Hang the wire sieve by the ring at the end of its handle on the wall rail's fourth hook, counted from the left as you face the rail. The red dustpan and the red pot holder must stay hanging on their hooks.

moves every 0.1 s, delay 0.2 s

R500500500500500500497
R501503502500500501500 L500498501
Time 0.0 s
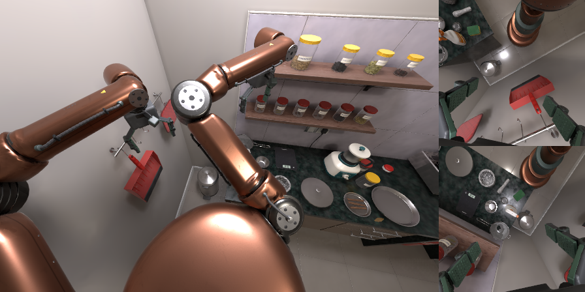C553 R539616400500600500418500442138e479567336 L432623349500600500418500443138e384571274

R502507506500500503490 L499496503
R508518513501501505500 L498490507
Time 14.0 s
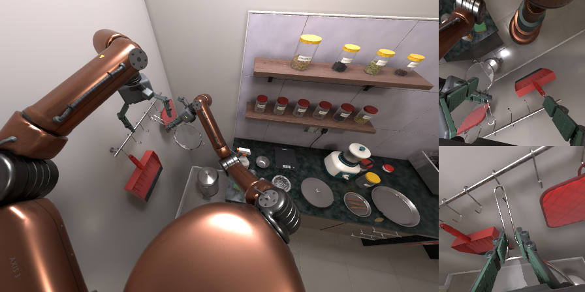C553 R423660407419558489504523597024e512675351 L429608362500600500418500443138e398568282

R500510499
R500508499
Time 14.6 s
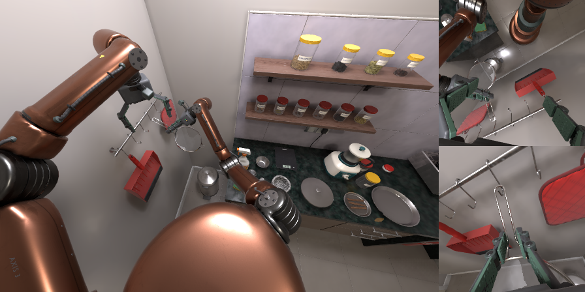C553 R423664407419558489504523597024e512677350 L429608362500600500418500443138e398568282

hold
R500499500
hold
R499501500500500502500
R497503500501500505500
R493508500502501510500
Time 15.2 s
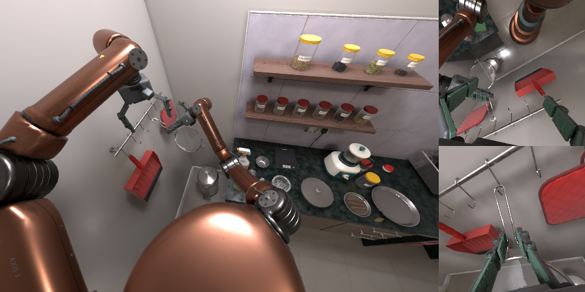C553 R423664407419558489504523597024e512677350 L429608362500600500418500443138e398568282

R489512501503502514500
R487515501504502517500
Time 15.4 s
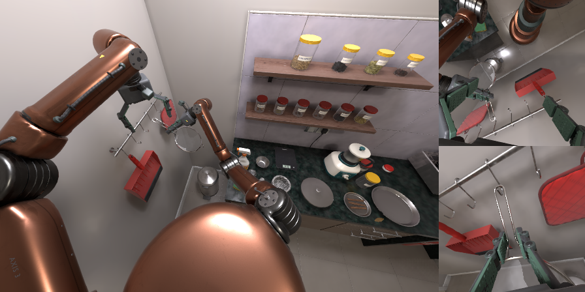C553 R423665407418556490503523597024e512679348 L429608362500600500418500443138e398568282

R485516501505502520500
R485515502505502520500
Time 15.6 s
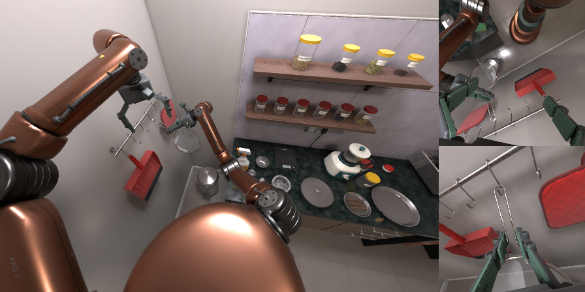C553 R421667407413549491502521598024e512683344 L429608362500600500418500443138e398568282

R484515502505503521500
R483512503505503520500
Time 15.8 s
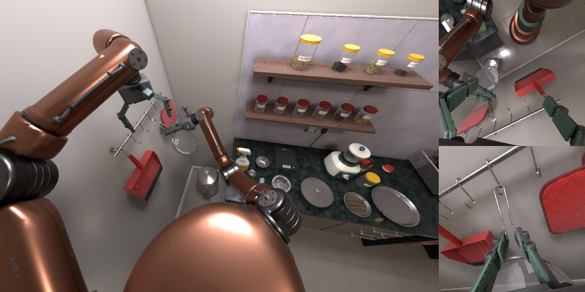C553 R418670408408539493501519598024e512688339 L429608362500600500418500443138e398568282

R482511503505503521500
R481509504505502520500
